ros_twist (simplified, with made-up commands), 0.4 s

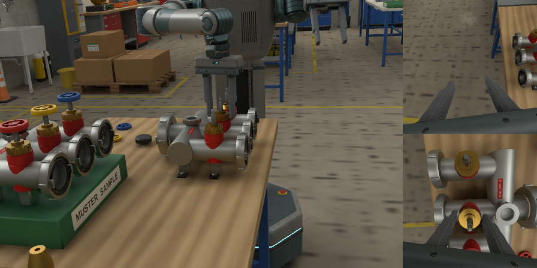R 755 -68 142, 0 -1 -100, -35 -94 1, 58. L 584 278 312, 61 1 -79, 3 -100 0, 70. Base. Camera 1989 -26 513, -94 -8 -33, -6 100 -6

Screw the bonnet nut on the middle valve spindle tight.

right_twist: {linear: {x: 0.000, y: 0.000, z: 0.000}, angular: {x: 0.01, y: 0.00, z: 1.93}}
right_gripper: {position: 0.058}
left_twist: {linear: {x: 0.000, y: 0.000, z: 0.000}, angular: {x: 0.00, y: 0.00, z: 0.00}}
left_gripper: {position: 0.070}
cmd_vel: {linear: {x: 0.000, y: 0.000}, angular: {z: 0.000}}
